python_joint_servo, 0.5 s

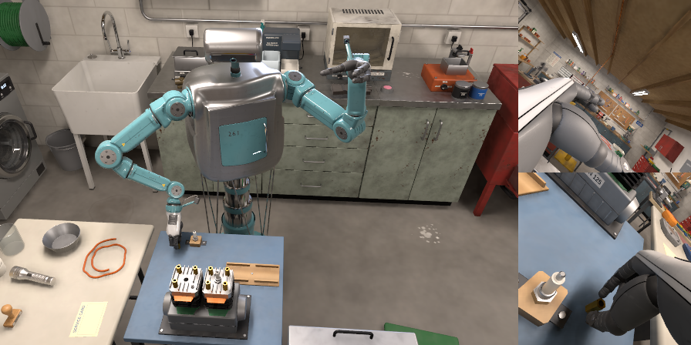R joints 13 68 -78 122 -15 -69 116, 256 -338 790, 0 0 -100, 89 -45 0, 14, tips 15 26 125, 15 67 126, 6 43 75. L joints 75 22 -5 108 56 -69 85, 512 152 1552, 27 -96 5, -92 -28 -27, 96, tips 15 12 123, 21 -106 124, 4 -106 125. Torso joints 392. Base. Camera 1383 -418 2015, -73 28 -62, 36 93 0
right.servo_j([0.235, 1.187, -1.359, 2.128, -0.255, -1.210, 2.029])
right.gripper.move(0.014)
right.move_thumb(0.015, 0.026, 0.125)
right.move_index(0.015, 0.067, 0.126)
right.move_middle(0.006, 0.043, 0.075)
left.servo_j([1.307, 0.383, -0.079, 1.877, 0.972, -1.198, 1.492])
left.gripper.move(0.096)
left.move_thumb(0.015, 0.012, 0.123)
left.move_index(0.021, -0.106, 0.124)
left.move_middle(0.004, -0.106, 0.125)
torso.move(0.392)
base.move(0.000, 0.000, 0.000)

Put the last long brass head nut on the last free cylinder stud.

right.gripper.move(0.000)
right.move_thumb(0.015, 0.038, 0.125)
right.move_index(0.016, 0.056, 0.126)
right.move_middle(0.006, 0.044, 0.075)
